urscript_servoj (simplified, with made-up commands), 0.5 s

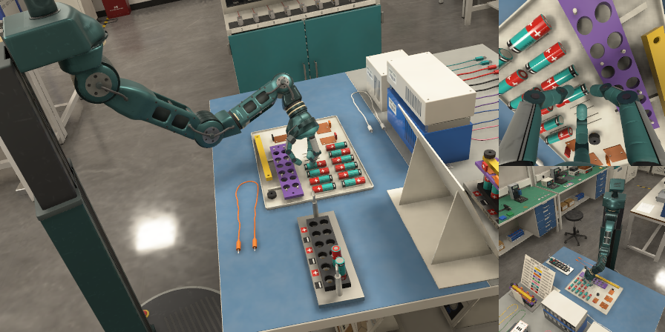R joints 0 38 69 -44 -97 -111, 583 -90 43, -3 -8 -100, -18 98 -7, 31, tips 0 -23 152, 21 12 153, -21 12 153. Torso joints 658. Base. Camera 38 -1156 880, 26 78 -57, 89 -42 -18
servoj([0.0055, 0.6599, 1.2118, -0.7672, -1.6931, -1.9374])
rq_move(202)
set_thumb([0.000, -0.023, 0.152])
set_index([0.021, 0.012, 0.153])
set_middle([-0.021, 0.012, 0.153])
set_torso([0.658])
set_base([0.000, 0.000, 0.0000])

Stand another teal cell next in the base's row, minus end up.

servoj([0.0077, 0.6487, 1.1382, -0.7609, -1.6304, -1.8754])
rq_move(201)
